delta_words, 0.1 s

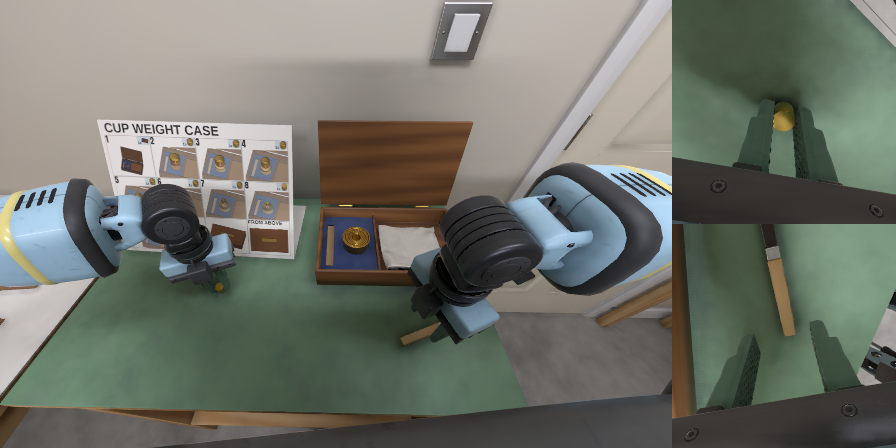R 152 398 157, 0 100 1, 37 1 -93, 42. L -251 462 258, 0 100 -1, 93 0 36, 17. Base. Camera 485, 0 73 69, 100 0 0

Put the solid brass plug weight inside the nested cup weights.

L up 2 close 17 B500500500
